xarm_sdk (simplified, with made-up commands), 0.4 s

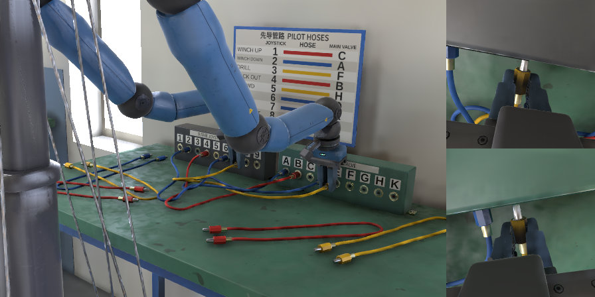R 657 -259 54, 22 1 -98, 1 -100 -1, 17. L 657 56 57, 18 1 -98, 1 -100 0, 17. Base. Camera -572 -841 495, 76 60 -25, 62 -78 2
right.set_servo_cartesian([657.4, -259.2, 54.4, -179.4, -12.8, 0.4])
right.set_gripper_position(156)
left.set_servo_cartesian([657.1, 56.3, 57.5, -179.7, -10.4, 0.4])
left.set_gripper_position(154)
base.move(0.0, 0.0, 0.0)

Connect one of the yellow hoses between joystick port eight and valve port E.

right.set_servo_cartesian([661.2, -262.3, 55.2, -179.4, -12.8, 0.4])
right.set_gripper_position(2)
left.set_servo_cartesian([661.2, 55.3, 55.6, -179.7, -10.4, 0.3])
left.set_gripper_position(2)
base.move(0.1, 0.0, 0.0)
